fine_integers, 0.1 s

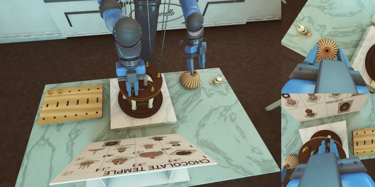R 561 -45 194, 25 5 -97, 17 -99 0, 15. L 334 276 101, 46 26 -85, 50 -87 0, 63. Base. Camera 846 -6 635, -53 -2 -85, -4 100 1
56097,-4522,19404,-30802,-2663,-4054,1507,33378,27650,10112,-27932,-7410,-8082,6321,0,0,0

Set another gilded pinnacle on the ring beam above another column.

56113,-4521,19277,-30803,-2660,-4018,3607,33406,27657,10104,-27934,-7411,-8080,6321,-7,-7,1
